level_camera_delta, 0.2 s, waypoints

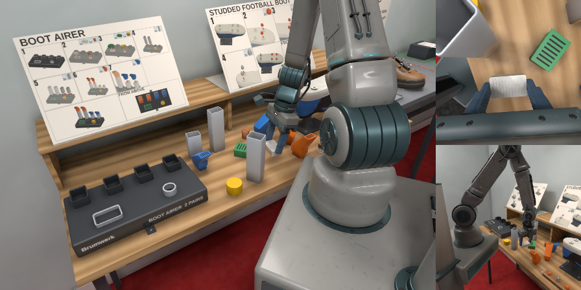R 150 517 760, -20 98 -6, -31 0 95, 59. Base. Camera 603, -3 56 83, 100 5 0

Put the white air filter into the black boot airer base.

R498441498500500500487 B500500500
